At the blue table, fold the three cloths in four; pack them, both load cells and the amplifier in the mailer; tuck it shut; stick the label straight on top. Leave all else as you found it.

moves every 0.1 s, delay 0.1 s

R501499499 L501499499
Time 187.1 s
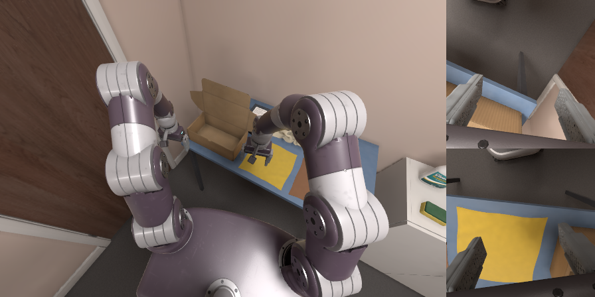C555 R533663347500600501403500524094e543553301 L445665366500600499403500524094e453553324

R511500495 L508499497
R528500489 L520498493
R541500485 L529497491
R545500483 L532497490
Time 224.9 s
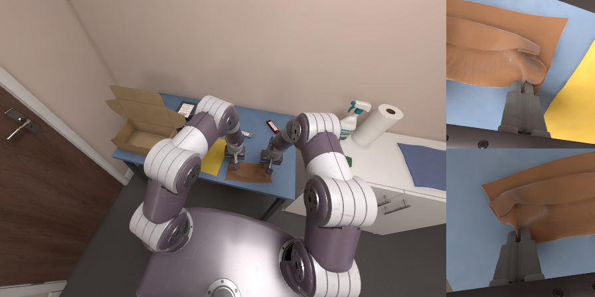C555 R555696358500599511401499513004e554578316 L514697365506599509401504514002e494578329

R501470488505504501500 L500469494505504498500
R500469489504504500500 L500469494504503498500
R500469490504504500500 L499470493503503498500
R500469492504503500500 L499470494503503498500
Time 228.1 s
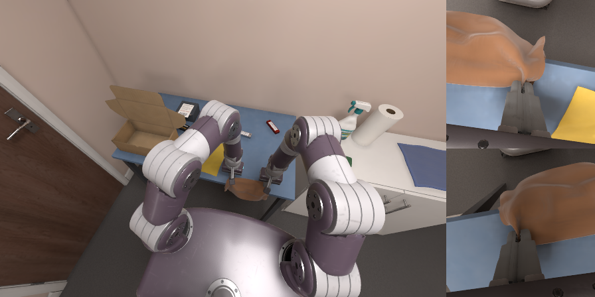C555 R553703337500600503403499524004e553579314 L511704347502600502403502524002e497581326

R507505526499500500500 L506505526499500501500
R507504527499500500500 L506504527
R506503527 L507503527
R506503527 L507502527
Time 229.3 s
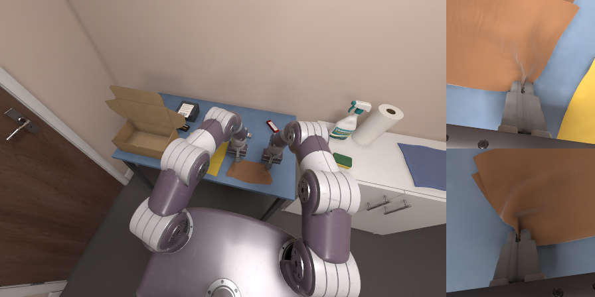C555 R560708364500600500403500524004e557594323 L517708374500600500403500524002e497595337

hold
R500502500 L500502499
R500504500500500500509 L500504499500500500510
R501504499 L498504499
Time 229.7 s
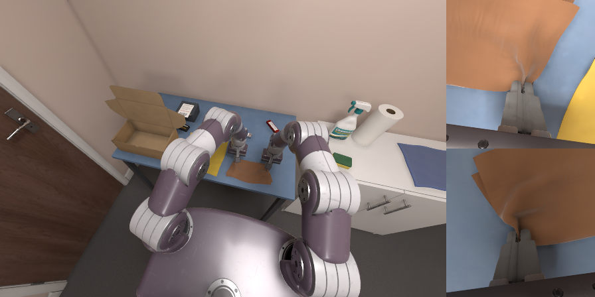C555 R560708364500600500403500524004e557594323 L517708374500600500403500524002e497595337

R503501498500500500509 L496501500500500500509
R505500497 L494501501
R505500498500500500508 L494501501500500500509
R505500498 L494501501
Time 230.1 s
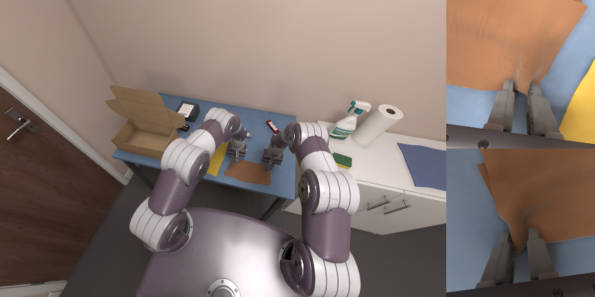C555 R561709364500600500403500524022e558595324 L516709375500600500403500524020e496596338

R505500498500500500508 L494500500500500500509
R505499497 L494500500
R504499498 L495500500
R503500498 L496500500
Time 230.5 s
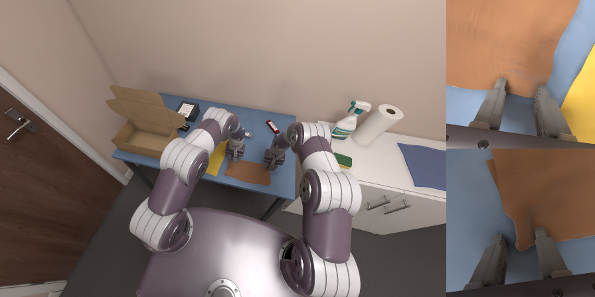C555 R563709363499600500403499524038e560595323 L514709375500600500403500524038e495596338

R501499499 L498499500
R500494499 L499494499
R500487499 L499487499
R500474499 L499474499
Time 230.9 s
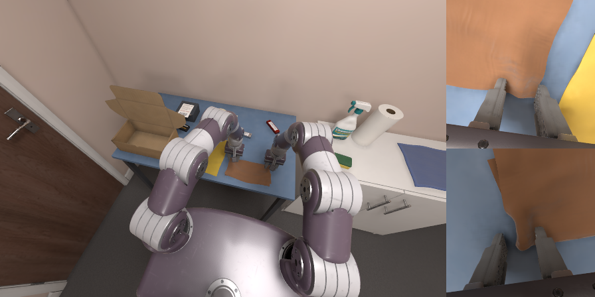C555 R564708363499600500403499523038e560594323 L513709375500600500403501524038e494595338

R500467499 L500467499
R500475499 L500476499
L500491499
hold
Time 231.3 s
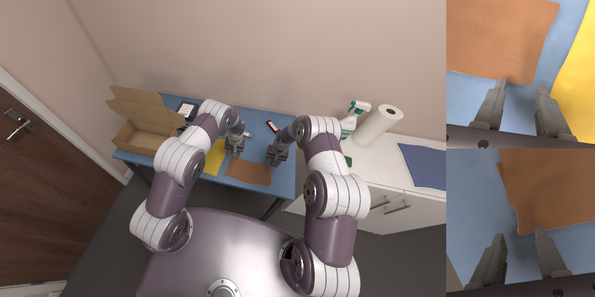C555 R564698363500600500403499523038e560585321 L513699375501600500403501524038e493587336

hold
R489499497500500500508 L490493499500505500500
R478499493501500499516 L480486498500511500503
R472498491 L475483498500514500500
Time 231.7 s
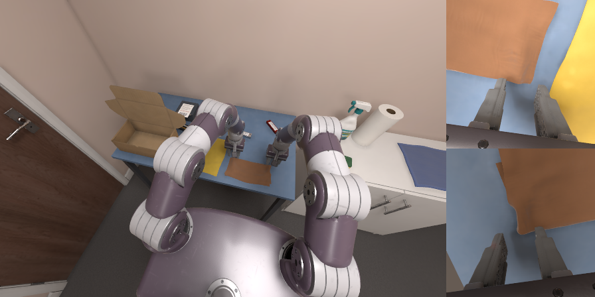C555 R562698363499600500403499524039e558585320 L512698375500600500404500526038e492586336

R472499491500500500508 L476484498500514500500
R473499492e484501496 L477484499500513500500e492492501
R474500493 L477485499500513501503
R474503493 L476486499501514501500
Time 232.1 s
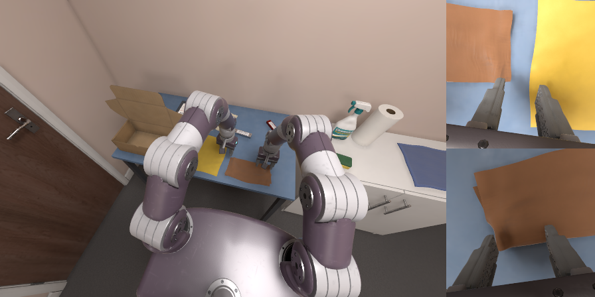C555 R551697360500600500403500524062e552583319 L503691375501600500411501545041e486578335

R474506494 L475487500501514500500
R474508495 L474490500500513500500
R475509496 L473493500499513501500
R480513495 L472494500500513501500
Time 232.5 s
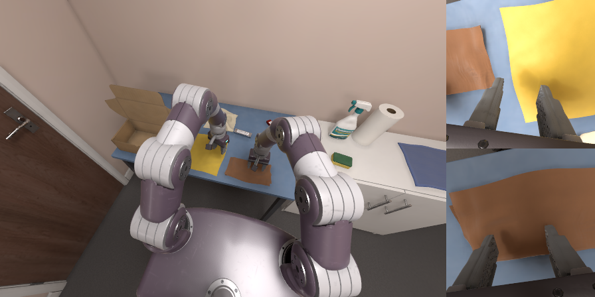C555 R540699358500600500403500524062e545584319 L492685375501600500421501562044e480573334

R485517495 L472494500500513501500
R492514497 L473494500500513501500
R497510498 L473494500500513501500
R500508499 L473494500500513500500
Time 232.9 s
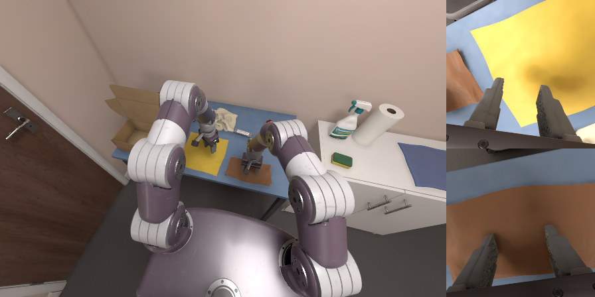C555 R534705356500600500403500523062e540589319 L482683376500600500433500574044e473570334

R501507499 L475494500500513500500
R501504499 L484496500500508501500
L494498500500503501500
hold
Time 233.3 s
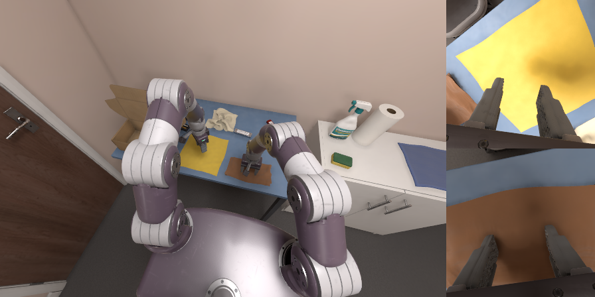C555 R534708356500600500403500523062e540591320 L472681376501600500448501585044e467569334

hold
L501499499
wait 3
L501498499
hold
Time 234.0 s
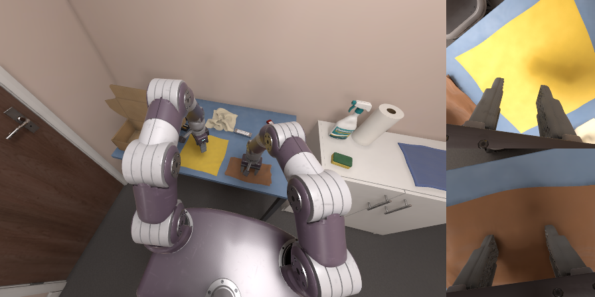C555 R534708356500600500403500523062e540591320 L471681376500600500448500586044e467569334

hold
L501499499
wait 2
R501501499500500500490
R501501499500500500490
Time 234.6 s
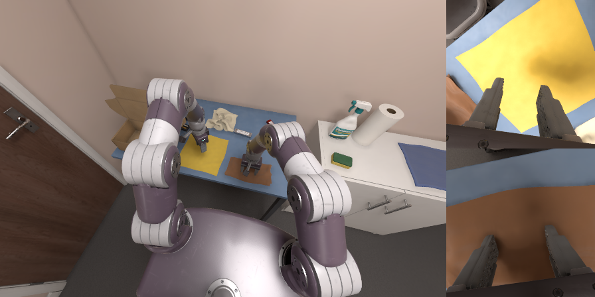C555 R534708356500600500403500523062e540591320 L471681376500600500448500586044e467568334

hold
hold
R500501498500500500493
hold
